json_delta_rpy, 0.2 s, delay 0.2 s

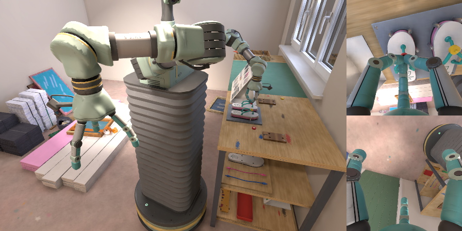R 168 -586 391, 0 0 -100, 0 100 0, 142, tips 0 -82 147, 71 41 147, -71 41 147. L 397 466 84, -1 0 -100, 51 -86 0, 0, tips 0 7 143, 5 -5 142, -6 -6 143. Base. Camera 525 -843 709, -43 74 -52, 87 48 -3

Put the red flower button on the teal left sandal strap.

{"right": {"position": {"x": -1.2, "y": -1.0, "z": -0.3}}, "left": {"position": {"x": -0.8, "y": -0.9, "z": 13.2}, "rotation": {"roll": 0.0, "pitch": -0.1, "yaw": 0.0}, "grip": 0.21, "thumb": {"thumb_x": 0.0, "thumb_y": 10.2, "thumb_z": 2.2}, "index": {"index_x": 8.3, "index_y": -3.3, "index_z": 2.6}, "middle": {"middle_x": -7.7, "middle_y": -2.2, "middle_z": 2.5}}}
